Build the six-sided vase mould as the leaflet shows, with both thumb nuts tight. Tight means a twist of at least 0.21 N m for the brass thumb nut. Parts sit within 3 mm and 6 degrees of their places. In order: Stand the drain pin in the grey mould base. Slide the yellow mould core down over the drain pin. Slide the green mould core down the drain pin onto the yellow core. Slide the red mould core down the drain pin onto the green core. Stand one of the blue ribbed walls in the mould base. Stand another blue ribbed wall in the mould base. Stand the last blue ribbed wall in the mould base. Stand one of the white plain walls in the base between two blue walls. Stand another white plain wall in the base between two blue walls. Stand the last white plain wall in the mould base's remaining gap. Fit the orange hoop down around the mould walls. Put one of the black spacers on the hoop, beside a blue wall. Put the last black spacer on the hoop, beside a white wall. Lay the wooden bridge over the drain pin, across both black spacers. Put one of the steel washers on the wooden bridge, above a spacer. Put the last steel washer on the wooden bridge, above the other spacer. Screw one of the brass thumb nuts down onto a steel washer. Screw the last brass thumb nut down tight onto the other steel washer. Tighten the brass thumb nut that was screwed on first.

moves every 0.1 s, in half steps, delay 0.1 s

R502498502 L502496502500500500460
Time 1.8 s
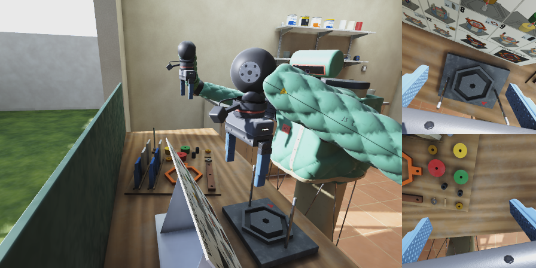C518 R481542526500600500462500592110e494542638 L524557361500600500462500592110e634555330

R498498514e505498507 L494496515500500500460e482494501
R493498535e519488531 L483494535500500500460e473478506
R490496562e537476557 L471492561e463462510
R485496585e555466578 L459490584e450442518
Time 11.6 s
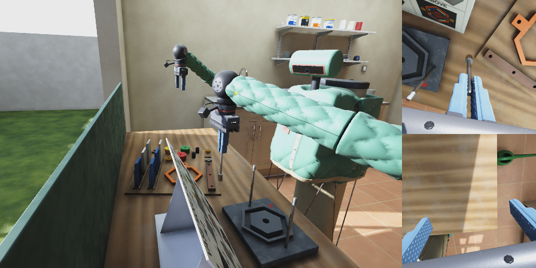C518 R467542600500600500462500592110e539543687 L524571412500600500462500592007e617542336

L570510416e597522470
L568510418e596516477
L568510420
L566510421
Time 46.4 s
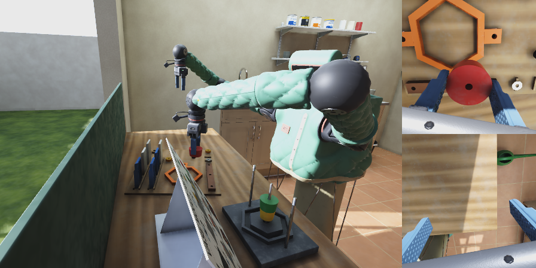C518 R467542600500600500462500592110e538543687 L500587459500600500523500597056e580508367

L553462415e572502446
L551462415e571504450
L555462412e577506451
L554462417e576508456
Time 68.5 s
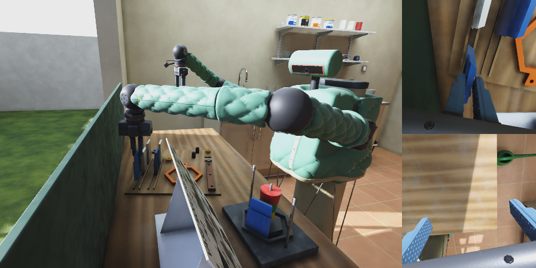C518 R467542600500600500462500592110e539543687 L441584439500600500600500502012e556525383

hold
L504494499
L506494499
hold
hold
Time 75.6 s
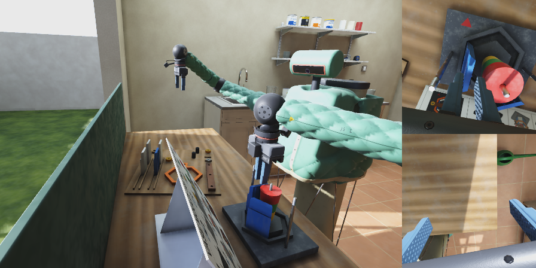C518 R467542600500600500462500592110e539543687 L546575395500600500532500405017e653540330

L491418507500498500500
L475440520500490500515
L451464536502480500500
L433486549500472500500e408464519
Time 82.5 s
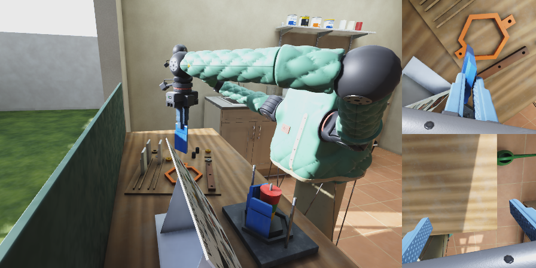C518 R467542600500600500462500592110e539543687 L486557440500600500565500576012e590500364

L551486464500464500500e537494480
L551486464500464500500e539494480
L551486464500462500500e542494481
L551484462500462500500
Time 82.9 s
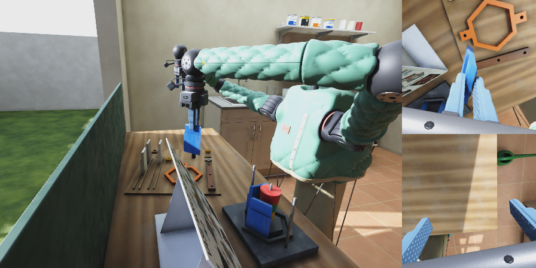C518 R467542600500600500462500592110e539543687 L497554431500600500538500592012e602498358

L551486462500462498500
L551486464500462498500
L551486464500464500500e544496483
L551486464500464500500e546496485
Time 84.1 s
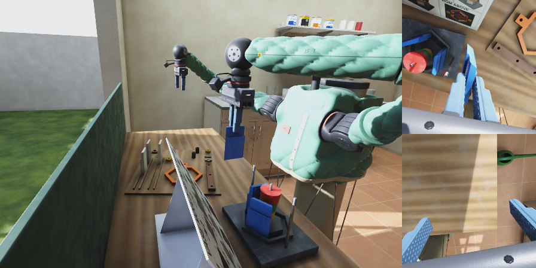C518 R467542600500600500462500592110e539543687 L528547408500600500458500591012e640498345

L551492462500462500500e547512489
L551496462500464500500e547516489
L553496463500464500500e548520486
L553498463500462500500e546522487
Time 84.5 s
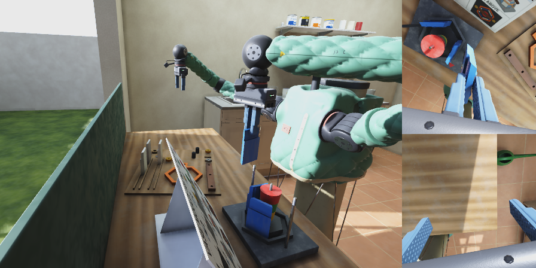C518 R467542600500600500462500592110e538543687 L538547400500600500434500575012e653502342

L551500464500462500500e545522489
L549502462500462500500e543524489
L549504462500462500500e543528489
L549504464500462500500e543528491
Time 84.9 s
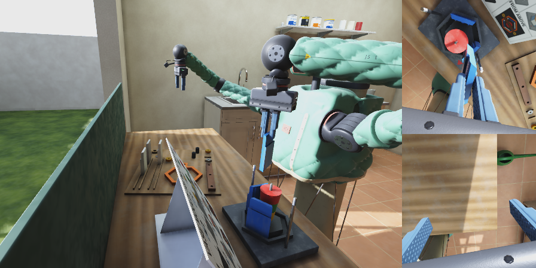C518 R467542600500600500462500592110e539543687 L549547392500600500415499553012e665509339

L549506466500464498500e539536488
L547508466500464500500e531556481
L544522469500468500500
L538536472500474500500
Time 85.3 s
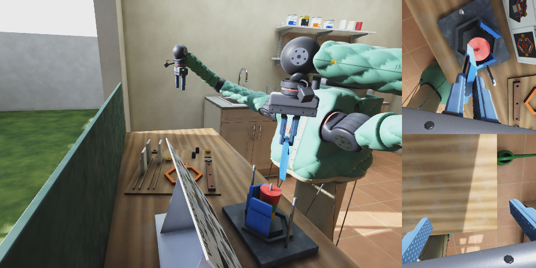C518 R467542600500600500462500592110e538543687 L560551383500600500403500525012e675520336

L524538484500486500500
L513538494
L506522497
hold
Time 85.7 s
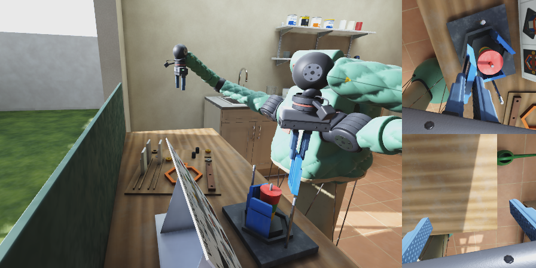C518 R467542600500600500462500592110e538543687 L563559381500600500402500519012e678526334

L502496502
hold
hold
hold
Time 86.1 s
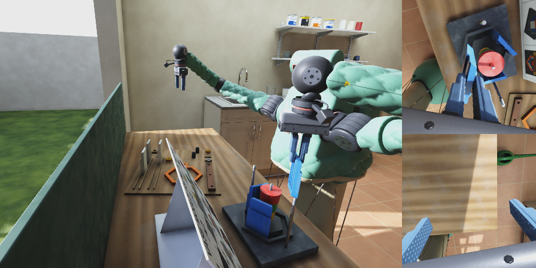C518 R467542600500600500462500592110e538543687 L563559381500600500402500519012e678526334

L502520500
L500544500
L500564500e495516495
L500572498e497520494
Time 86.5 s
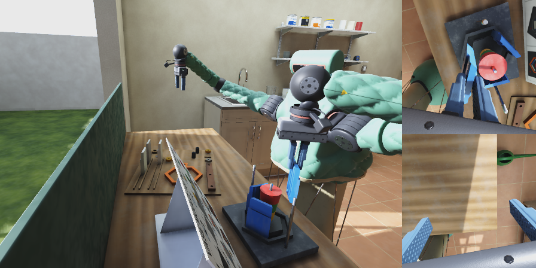C518 R467542600500600500462500592110e538543687 L562570381500600500402500519012e678529333

L502570500e493534491
L502564500e489532492
L502552500
L502538500
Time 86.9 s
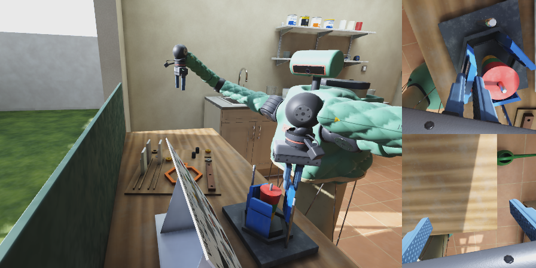C518 R467542600500600500462500592110e538543687 L562582381500600500402500519012e678536332

L502526502
L502518502
L502516500
L502518500
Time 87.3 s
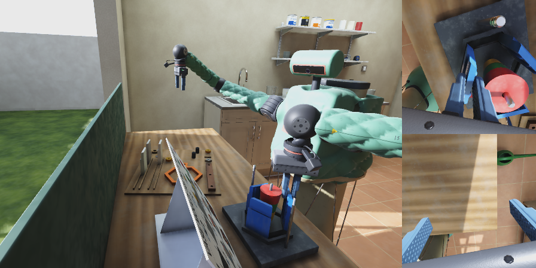C518 R467542600500600500462500592110e538543687 L562588381500600500402500519012e678538331

L502510500
L502502500
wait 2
L502498500500500500514
L502498500500500500505
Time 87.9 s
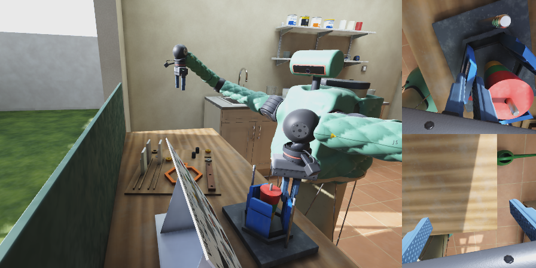C518 R467542600500600500462500592110e538543687 L562590381500600500402500519012e678538331

hold
hold
hold
hold
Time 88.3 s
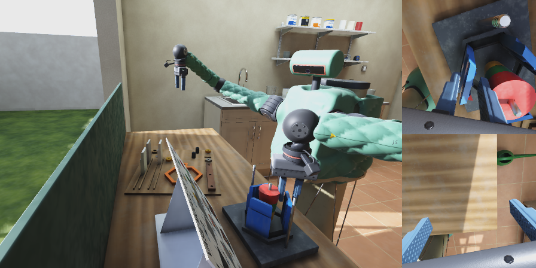C518 R467542600500600500462500592110e538543687 L562590381500600500402500519026e678538331

hold
hold
hold
hold
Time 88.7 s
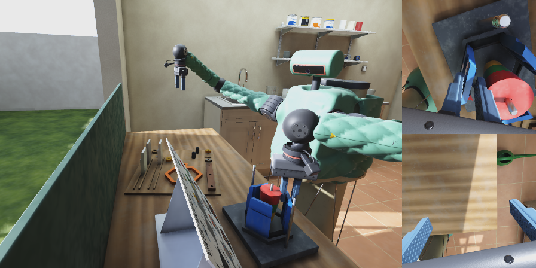C518 R467542600500600500462500592110e538543687 L562590381500600500402500519017e678538331

L504486499
L504464499
L502444500
L500434502e488470504
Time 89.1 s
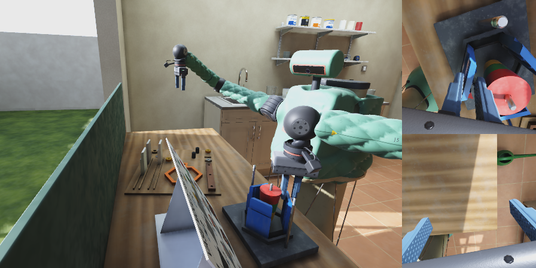C518 R467542600500600500462500592110e538543687 L562583381500600500402500519017e678537332

L498442502500498500513
L495458505
L482474513
L462482526500498500500
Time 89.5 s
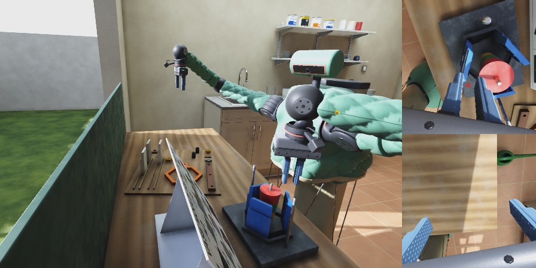C518 R467542600500600500462500592110e538543687 L560573383500600500402500518030e675531332

L442484540500496500500e422440508
L427484550500496500500e405430515
L425484552500496500500e402434518
L435490547e412448518
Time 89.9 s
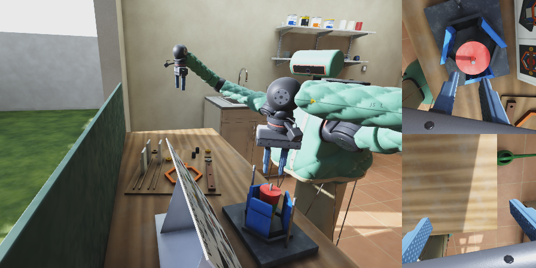C518 R466542600500600500462500592110e538543687 L545570393500600500401500515030e657518335

L453494534500498502500
L471496521
L471498519502498502500
L456500529
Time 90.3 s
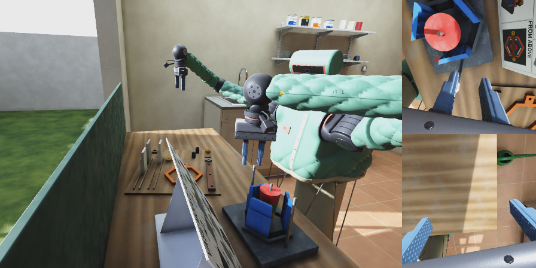C518 R467542600500600500462500592110e538543687 L537570398500600500401500514030e647512338

L438504542500496500500e413466526
L423506553e400462534
L416508558500496502500e393468537
L416510558500494502500e389476542
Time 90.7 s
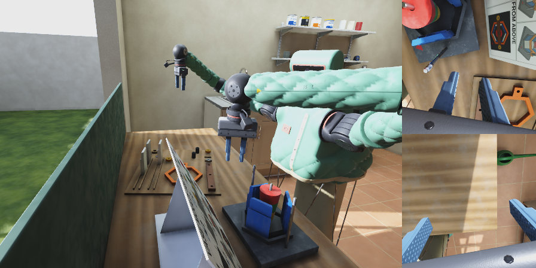C518 R466542600500600500462500592110e539543687 L519572410500600500401500511030e627504345

L418508556e391482544
L417508554500496502500e394488547
L414508558500496502500e391490552
L416510558500496500500e393496555
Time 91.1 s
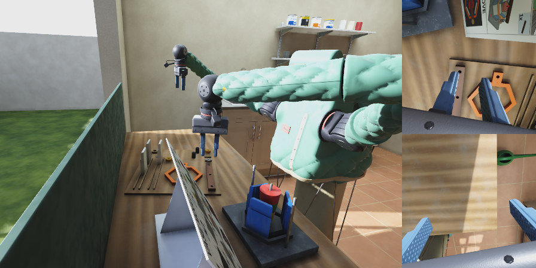C518 R467542600500600500462500592110e538543687 L502574421500600500400500508030e606500355

L414508558500496502500e396500559
L416510556500494502500e402504558
L418508556e403508562
L418508556500496502500e403512566
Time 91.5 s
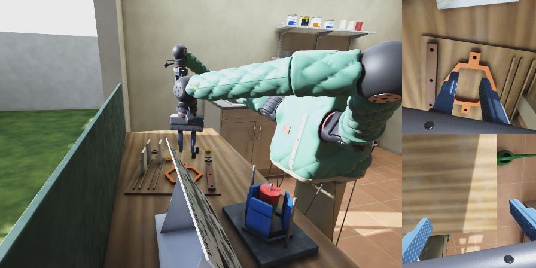C518 R466542600500600500462500592110e539543687 L483576435501600500400501504030e586499368

L414508558500496502500e404516570
L416508556500496502500e408520571
L416510556500496502500e411524575
L418510556500494502500e411530579
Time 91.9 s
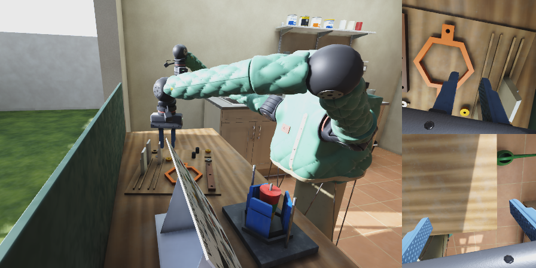C518 R467542600500600500462500592110e539543687 L461579449501600500400501501030e568502383

L417506554e416532580
L421508551500496502500e420534582
L436504543500496502500
L452504532
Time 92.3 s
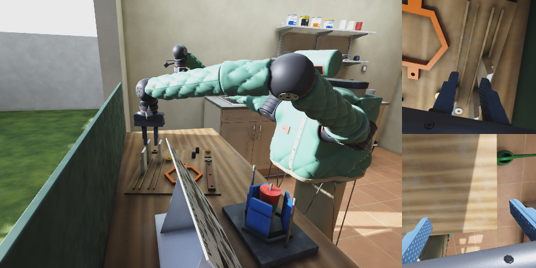C518 R466542600500600500462500592110e538543687 L444582461501600501400501498030e554507398

L473500519
hold
L502496498
L504496497500498500500
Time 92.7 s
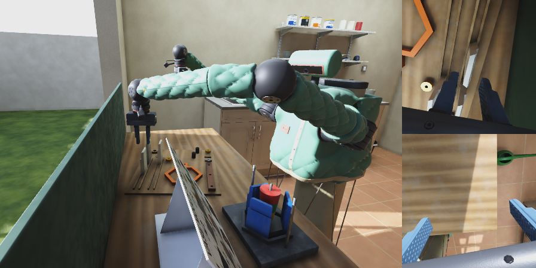C518 R467542600500600500462500592110e538543687 L440582464500600501400500498030e551508401

hold
hold
L502514498
L502532498
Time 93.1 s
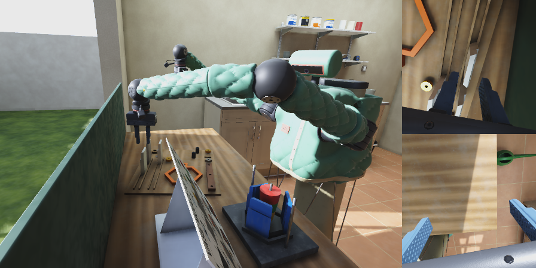C518 R467542600500600500462500592110e538543687 L440582464500600500400500497030e550509402

L504540497e482526511
L504536499
L504524501
L502516500
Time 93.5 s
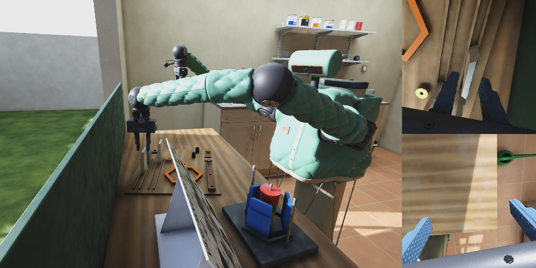C518 R467542600500600500462500592110e538543687 L440591464500600500400500497030e549512401

L502506498
hold
hold
L504496499498500500470
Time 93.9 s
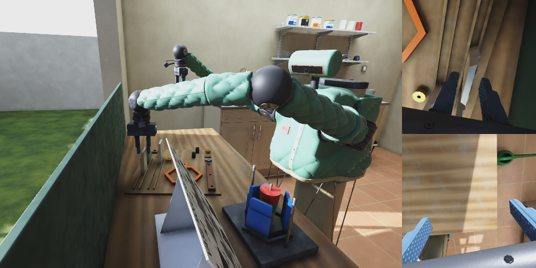C518 R467542600500600500462500592110e538543687 L440593464500600501400500497030e549513401

hold
hold
hold
hold
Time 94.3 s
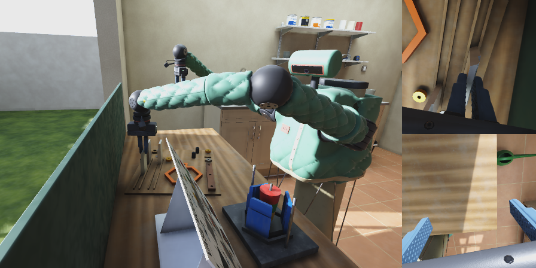C518 R467542600500600500462500592110e538543687 L440593464500600500400500497009e549512401

hold
L502490498
L502474498
L504458499
L504454499
L504464499
